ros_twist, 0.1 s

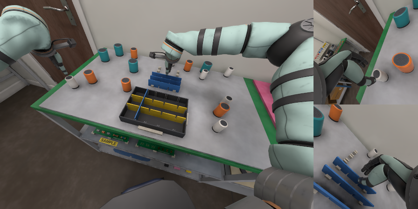R 653 -243 77, 0 0 -100, 86 -51 0, 17, tips 12 25 104, 18 54 106, 4 53 105. L 700 227 113, 0 0 -100, -87 -49 0, 42, tips 12 -12 104, 18 -67 105, 4 -67 105. Base. Head -17 38. Camera 219 -25 412, 56 -23 -80, -28 -96 8

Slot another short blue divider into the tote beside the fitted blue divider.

right_twist: {linear: {x: -0.004, y: 0.003, z: -0.038}, angular: {x: 0.00, y: 0.00, z: 0.00}}
right_gripper: {position: 0.017}
right_thumb: {thumb_x: 0.000, thumb_y: 0.000, thumb_z: 0.000}
right_index: {index_x: 0.000, index_y: 0.000, index_z: 0.000}
right_middle: {middle_x: 0.000, middle_y: 0.000, middle_z: 0.000}
left_twist: {linear: {x: 0.000, y: 0.000, z: 0.000}, angular: {x: 0.00, y: 0.00, z: 0.00}}
left_gripper: {position: 0.042}
left_thumb: {thumb_x: 0.000, thumb_y: 0.000, thumb_z: 0.000}
left_index: {index_x: 0.000, index_y: 0.000, index_z: 0.000}
left_middle: {middle_x: 0.000, middle_y: 0.000, middle_z: 0.000}
cmd_vel: {linear: {x: 0.000, y: 0.000}, angular: {z: 0.00}}
head: {pan: 0.00, tilt: 0.00}
